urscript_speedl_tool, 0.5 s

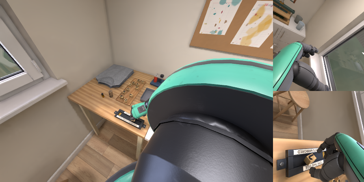R 15 537 334, -14 93 33, -92 1 -40, 26, tips 15 19 124, 15 75 126, 6 44 75, -10 40 66, -22 39 59. L -533 -19 -235, -89 24 38, 36 -14 92, 96, tips 15 12 123, 21 -106 124, 4 -106 125, -13 -107 122, -28 -104 102. Base. Head -52 42. Camera 606, 2 68 73, 100 -3 0

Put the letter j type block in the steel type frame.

speedl(in_tool([-0.006, 0.037, 0.018, 0.40, 0.05, 1.07]), a=5) # right
rq_move(186) # right
set_thumb([0.000, 0.000, 0.000]) # right
set_index([0.000, 0.000, 0.000]) # right
set_middle([0.000, 0.000, 0.000]) # right
set_ring([0.000, 0.000, 0.000]) # right
set_little([0.000, 0.000, 0.000]) # right
speedl(in_tool([0.000, 0.000, 0.000, 0.00, 0.00, 0.00]), a=5) # left
rq_move(0) # left
set_thumb([0.000, 0.000, 0.000]) # left
set_index([0.000, 0.000, 0.000]) # left
set_middle([0.000, 0.000, 0.000]) # left
set_ring([0.000, 0.000, 0.000]) # left
set_little([0.000, 0.000, 0.000]) # left
set_base([0.000, 0.000, 0.000])
set_head([0.00, 0.00])
